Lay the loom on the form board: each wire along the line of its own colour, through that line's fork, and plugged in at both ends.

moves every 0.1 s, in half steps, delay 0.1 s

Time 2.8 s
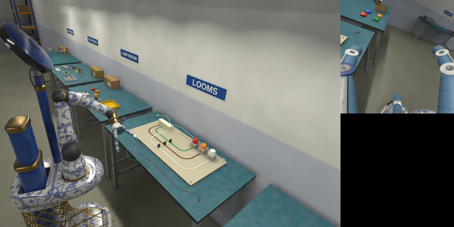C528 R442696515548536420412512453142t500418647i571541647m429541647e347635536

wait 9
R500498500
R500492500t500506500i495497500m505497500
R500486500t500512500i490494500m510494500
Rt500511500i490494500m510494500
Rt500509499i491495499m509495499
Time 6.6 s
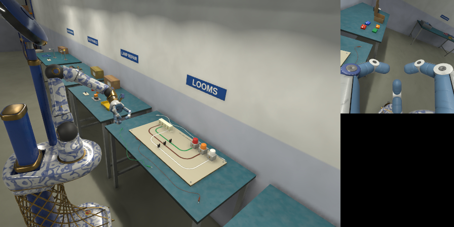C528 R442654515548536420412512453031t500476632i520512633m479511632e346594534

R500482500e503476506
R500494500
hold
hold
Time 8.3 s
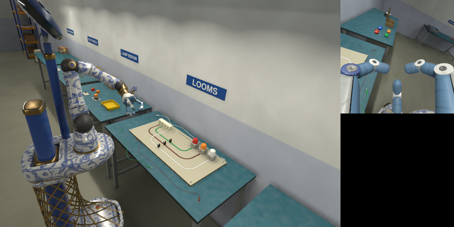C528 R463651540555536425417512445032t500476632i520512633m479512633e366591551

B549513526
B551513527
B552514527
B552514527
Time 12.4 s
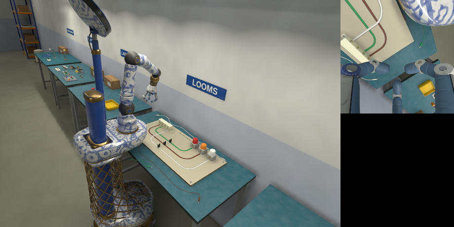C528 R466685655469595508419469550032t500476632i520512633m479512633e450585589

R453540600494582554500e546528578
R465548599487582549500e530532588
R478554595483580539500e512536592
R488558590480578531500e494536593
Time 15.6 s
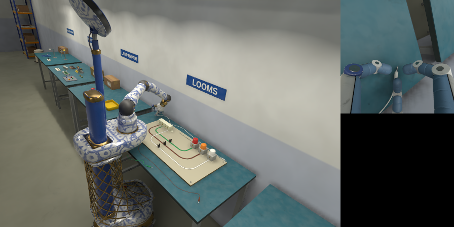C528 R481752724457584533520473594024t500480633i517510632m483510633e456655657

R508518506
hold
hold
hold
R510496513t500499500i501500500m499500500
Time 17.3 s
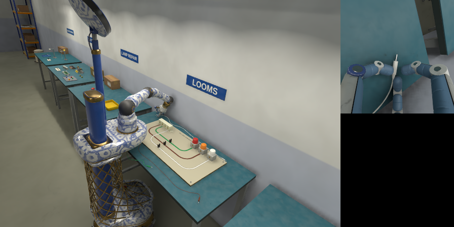C528 R487758730457584534521473594016t500484632i514508633m487509633e465669656

Rt500504500i495498500m504497500
Rt500504500i496497500m504497500
Rt500505500i496497500m504496500
Rt500499500i500499500m504496500
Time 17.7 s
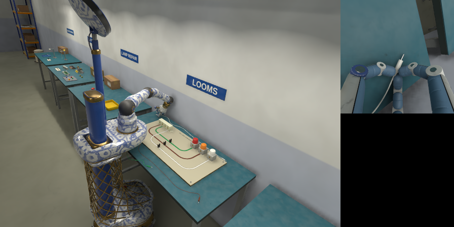C528 R487758730458584534521473594006t500488633i510506633m492506633e465669655

Rt500501499i498499499m501498499
R499506501t500505497i494496496m505495495
R499500499t500506497i492496495m506495494e489498506
R497492500t500507497i492495495m507494494
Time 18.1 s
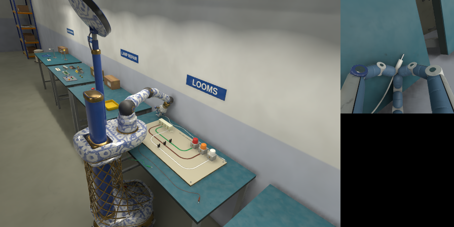C528 R487758730457584534521473594004t500488633i508504632m493506634e465669656

R499476501t500507496i494497496m508494493
R501464501i495498497m508494493
R500472500t500506496
hold
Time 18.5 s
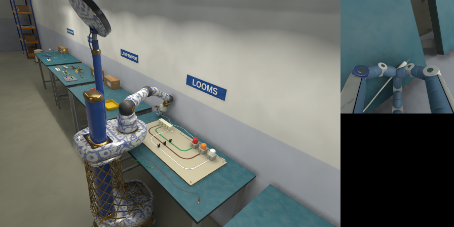C528 R487753730457584534521473594001t500490633i506503630m493505633e463665656

hold
hold
Re507492496
Re521482490
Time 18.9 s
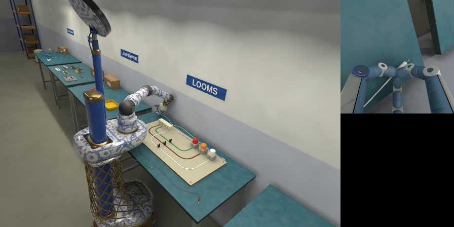C528 R487753730457584534521473594001t500490633i506503630m493505633e464664656

R500500500e534474483
R499500499e541476482
Rt500507496i493497496m510494493e543480481
Rt500506496i494497497m509494493e541486479
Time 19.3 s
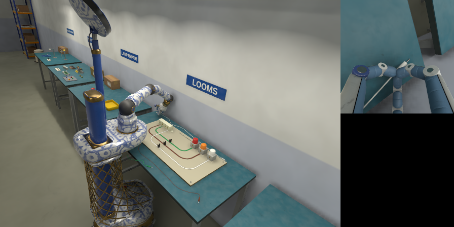C528 R487753730458584534521473594001t500490633i506503630m493505633e470661654

Ri494497496e544490476
R497498500e543496478
Re543498475
Re541506476
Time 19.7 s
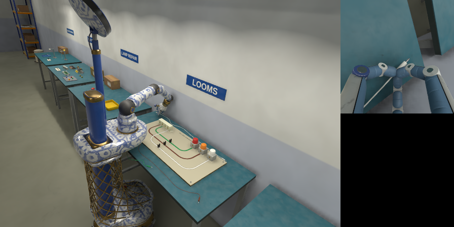C528 R487753730458584534522473594000t500490633i506503631m493505634e478658649

Re541512476
R500500500e536514476
R499498501500498500500e531516478
Re531522478
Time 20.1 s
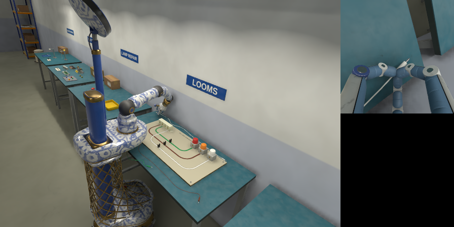C528 R487753731458584534521473594000t500490633i506503631m493505634e488661643

Re530524476
Re530526473
R499494499
R497474497e519492479
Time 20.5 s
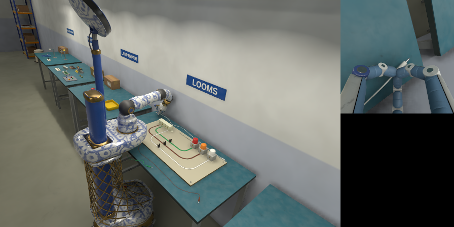C528 R487752730458584534521473594000t500490633i506503631m493505634e493665638

R493448493e520464475
R493418484
R495398477501500501500
R502392467503506503500t500507495i493496495m510493491
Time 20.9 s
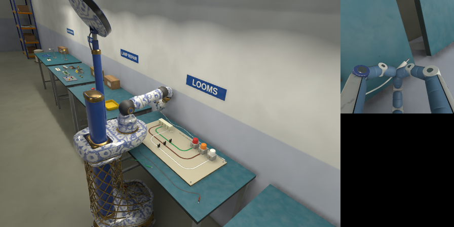C528 R486740728458584534521473594000t500490633i506503631m493505634e497658635

R510392459504512507500t500508495i492496495m511492491
R520396449508520511500t500508494i491495493m512492489
R530402442511526514500
R540410435513528513500t500509494
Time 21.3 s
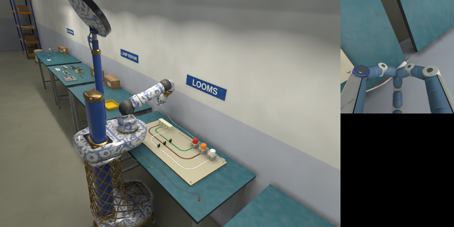C528 R490716718459579545536469588000t500490633i505502631m493505634e503634616

R543416432514528514500
R547422431515528513500
R550424428515530513500
R551426427517530511500e505468383
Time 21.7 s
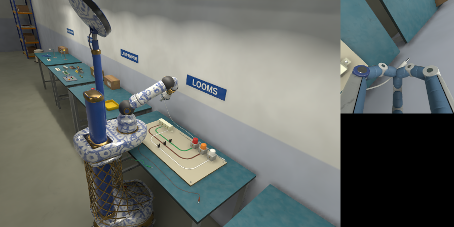C528 R498701706463571559553464577000t500491633i505503631m493505634e506625599

R551428430515528510500e499476385
R551428430517528509500
R551428430518528507500
R551426427518530507500
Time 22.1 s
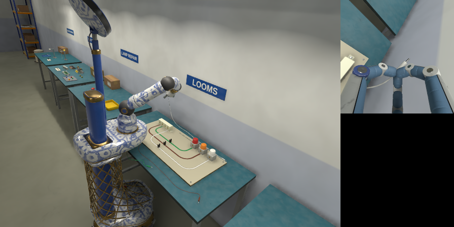C528 R509686691473562574570460559000t500491633i505503631m493505634e505618575

R551426427518530507500
R551428430520528506500
R551426430520528503500
R551426430521530502500
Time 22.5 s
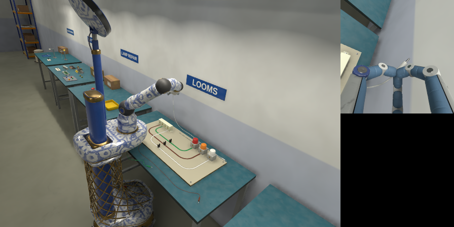C528 R521668675490549587583456534000t500491633i505503631m493505634e497614548

R551426430520530500500
R551428430520528500500
R551428430520530500500
R550428431520530497500
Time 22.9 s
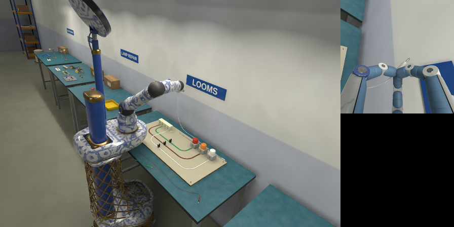C528 R532652660510536593588453509000t500491633i505503631m493505634e486614532

R550426431520530497500
R550428431518530496500
R550428431520530494500
R551428432518530493500
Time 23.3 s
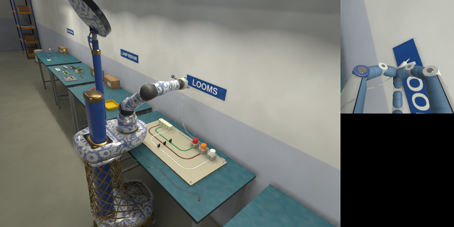C528 R542639647529525592586451487000t500491633i505503631m493505634e478615524

R551426430518530493500
R550428431518530490500
R549428432518530490500
R550428434516530490500
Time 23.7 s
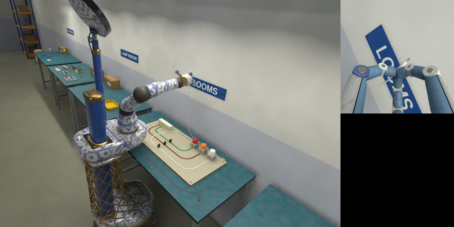C528 R554621630551510585577450460000t500491633i505503631m493505634e468616516

R551428432517530489500t500507495i492496495m511492491
R550428434516530487500t500508494i491496494m512492490
R553428431516530487500i490496493m512491489
R551428432514530486500t500509494
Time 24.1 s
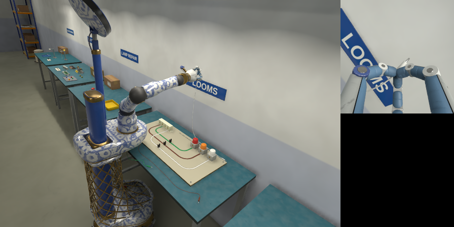C528 R566606616568496573562450439000t500491633i505503631m493505634e464616514

R551428432513532485500
R551428432513532485500
R551428432513530485500
R551428432511530483500
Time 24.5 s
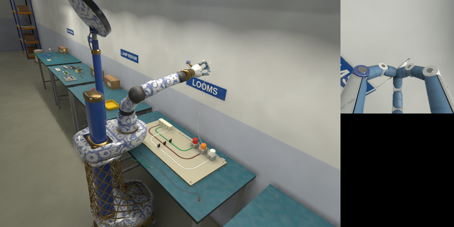C528 R577590601581483556542451424000t500491633i505503631m493505634e464616515

R551428432509532483500
R550428434509532483500
R551428435509530483500
R553428434507530482500
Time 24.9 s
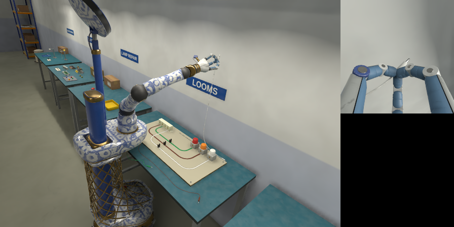C528 R588575586588470536518452414000t500491633i505503631m493505634e468614518

R553428434506532480500
R553430434506532480500
R553428434504530482500
R553428434503530480500
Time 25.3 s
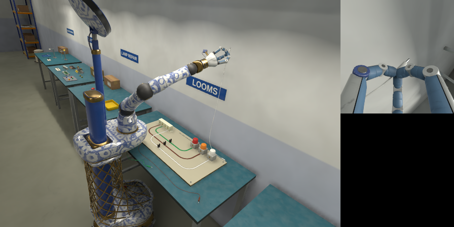C528 R599559571589457515493455411000t500491633i505503631m493505634e476613524

R553428434503530480500
R554434438502530482500
R548438444500528483500
R537448455500522486500
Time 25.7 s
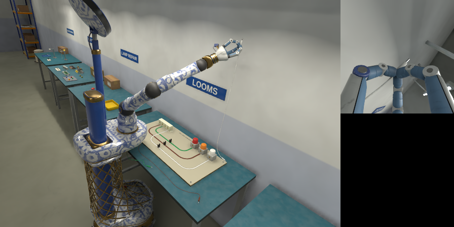C528 R609545558584445497470458414000t500491633i505503631m493505634e488614534

R531458463500518489500
R521472476500514492500
R514484486500508494500
R506492494500504497500
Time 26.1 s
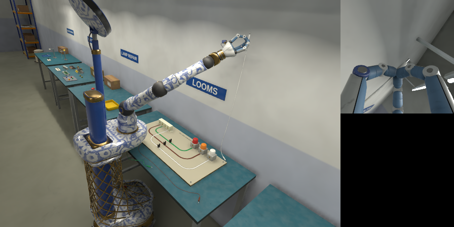C528 R614538551580440489459460418000t500491633i505503631m493505634e495616543

Rt500506496i494497496m509494493
hold
R500500500
hold
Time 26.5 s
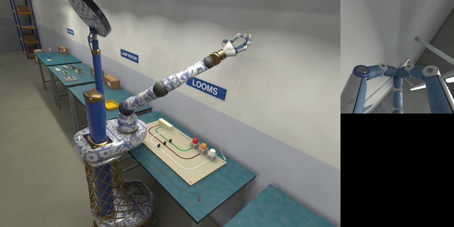C528 R614538551579440489458460418000t500491633i505503631m493505634e496616543

hold
hold
hold
B498499500
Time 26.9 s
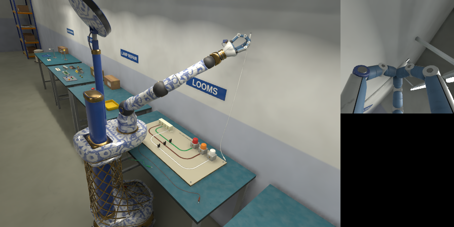C528 R614538551579440489458460418000t500491633i505503631m493505634e496616543

B493496500
B487492500
B480487501
B475484501
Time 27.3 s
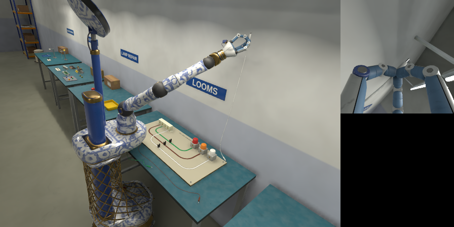C528 R613538547579440489458460418000t500491633i505503631m493505634e495616541

B470481501
B466478501
B461475501
B458474501
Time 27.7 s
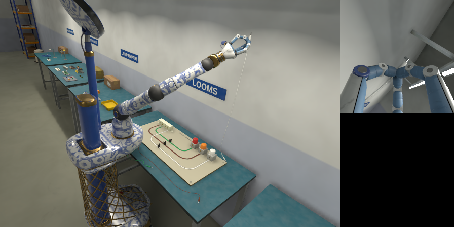C528 R608538534579440489459460418000t500491633i505503631m493505634e490616527

B457473501
B456472501
B456472501
B458473501
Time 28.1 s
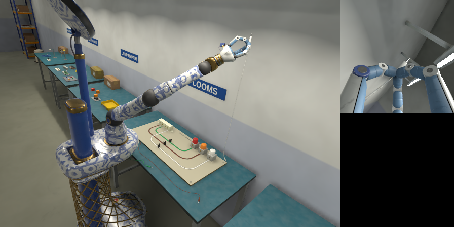C528 R600538510579440489459460418000t500491633i505503631m493505634e482616502

B460475502
B462476502
B465478501
B470481500
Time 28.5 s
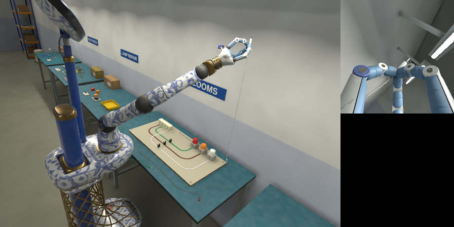C528 R595538496579440490459460418000t500491633i505503631m493505634e477616489

B476485500
B482489501
B488492501
B494496500
